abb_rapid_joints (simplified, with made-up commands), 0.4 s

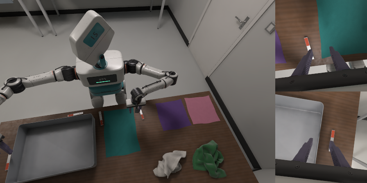R joints 126 73 -116 59 99 -85 -15, 504 -627 952, 32 1 -95, 0 -100 -1, 56. L joints 106 52 -86 121 108 -99 71, 362 201 926, 0 0 -100, 0 -100 0, 57. Torso joints 247. Base. Camera 748 82 1888, -49 16 -86, 20 98 6
T_ROB_R: MoveAbsJ [126.0,72.6,-115.6,59.2,99.4,-84.7,-15.0], v10, fine, tool0;
T_ROB_R: g_MoveTo 55.7;
T_ROB_L: MoveAbsJ [106.1,52.3,-85.6,121.3,107.6,-99.1,70.8], v10, fine, tool0;
T_ROB_L: g_MoveTo 56.7;
Set_torso [246.8];
Set_base [0.0,0.0,0.0];

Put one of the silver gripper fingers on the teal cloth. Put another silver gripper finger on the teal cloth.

T_ROB_R: MoveAbsJ [123.8,71.8,-118.0,50.4,104.8,-77.0,-24.0], v150, fine, tool0;
T_ROB_R: g_MoveTo 45.7;
T_ROB_L: MoveAbsJ [104.8,66.7,-85.2,127.3,106.0,-100.7,62.4], v200, fine, tool0;
T_ROB_L: g_MoveTo 45.7;
Set_base [-0.1,0.0,0.0];
